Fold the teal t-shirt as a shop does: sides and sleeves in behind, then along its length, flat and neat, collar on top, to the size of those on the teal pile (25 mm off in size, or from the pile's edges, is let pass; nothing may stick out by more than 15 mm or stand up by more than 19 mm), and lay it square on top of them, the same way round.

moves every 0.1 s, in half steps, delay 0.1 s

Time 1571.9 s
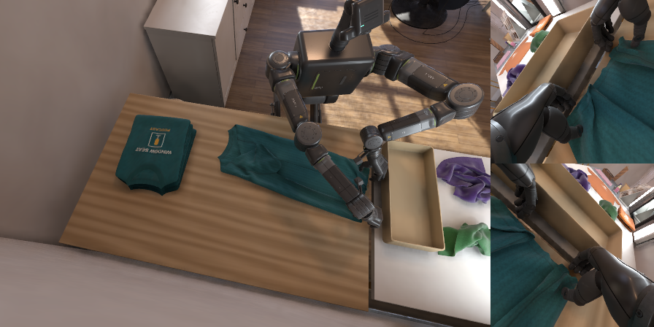C566 R619764307493600500600507494038t515521624i521574625m504574626r487574621l473576610e556707369 L633764354494600505425493566041t515481624i521426625m504425625r487425622l473423609e684679388

R493498504500500504500t500505500i500496500m500494500r500495500l500496500 L493498504502500504500t500496500i500504500m500505500r500505500l500505500
R493498504t500505500i500496500m500494500l500496500 L494500506502500504500i500504500m500505500r500505500l500505500
R493498504500500504500i500496500m500494500r500495500l500495500 L496500505502500504500t500497500i500504500m500505500r500505500l500505500
R493500504500500504500t500505500i500496500m500494500r500495500l500495500 L494500506504500503500t500496500i500504500m500505500r500505500l500505500
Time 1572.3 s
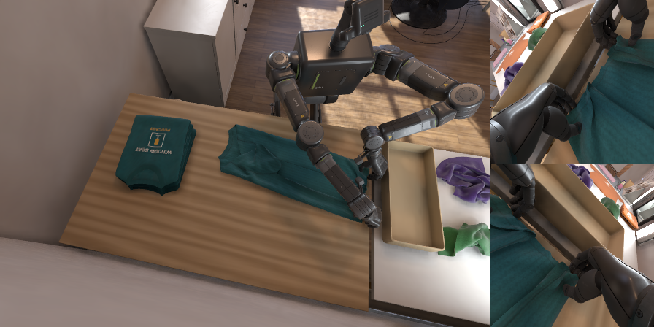C566 R618764307489599501599511494025t515527625i521568625m504565626r487568621l473570610e557706369 L632764355492599507425490565030t515476624i521431625m504432625r488432622l473430609e685679388

R495498503500500504500t500505500i500496500m500494500r500495500l500494500 L494500506504500503500i500504500m500505500r500505500l500504500
R492498502500500504500i500496500m500494499r500495500l500494500 L494500506504502503500t500496500i500504500m500505500r500505500l500504500
R493498504t500505499i500496500m500494499r500495500l500494500 L494500506504502503500t500496500i500504500m500505500r500505500l500504500
R491498505499500503500t500506499i500495500m500494499r500495500l500494500 L494500506504500503500t500496500i500504500m500505500r500505500l499504500
